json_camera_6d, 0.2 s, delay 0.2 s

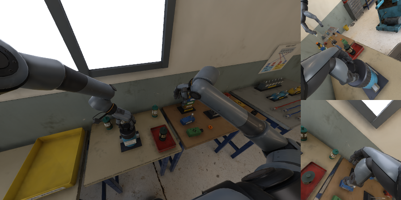R 175 1 589, 1 77 64, -30 -61 74, 51, tips 17 13 123, 27 81 124, 6 81 124, -16 81 121. L -142 160 602, 0 76 65, -100 3 -4, 34, tips 22 -21 124, 26 -72 125, 6 -72 126, -14 -63 121. Base. Camera 687, 0 -76 -64
{"right": {"position": [0.175, 0.001, 0.589], "rotation": [-0.954, 0.199, -0.222, -0.298, -0.609, 0.735], "gripper": 0.051, "thumb": [0.017, 0.013, 0.123], "index": [0.027, 0.081, 0.124], "middle": [0.006, 0.081, 0.124], "ring": [-0.016, 0.081, 0.121]}, "left": {"position": [-0.142, 0.160, 0.602], "rotation": [0.050, 0.652, -0.757, -0.999, 0.032, -0.039], "gripper": 0.034, "thumb": [0.022, -0.021, 0.124], "index": [0.026, -0.072, 0.125], "middle": [0.006, -0.072, 0.126], "ring": [-0.014, -0.063, 0.121]}, "base": [0.000, 0.000, 0.000]}

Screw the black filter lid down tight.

{"right": {"position": [0.175, 0.001, 0.588], "rotation": [-0.954, 0.200, -0.222, -0.298, -0.609, 0.735], "gripper": 0.051, "thumb": [0.017, 0.013, 0.123], "index": [0.027, 0.081, 0.124], "middle": [0.006, 0.082, 0.124], "ring": [-0.016, 0.081, 0.121]}, "left": {"position": [-0.144, 0.132, 0.574], "rotation": [0.042, 0.651, -0.758, -0.999, 0.027, -0.032], "gripper": 0.052, "thumb": [0.019, -0.010, 0.123], "index": [0.027, -0.082, 0.124], "middle": [0.006, -0.083, 0.124], "ring": [-0.015, -0.077, 0.121]}, "base": [0.000, 0.000, 0.001]}
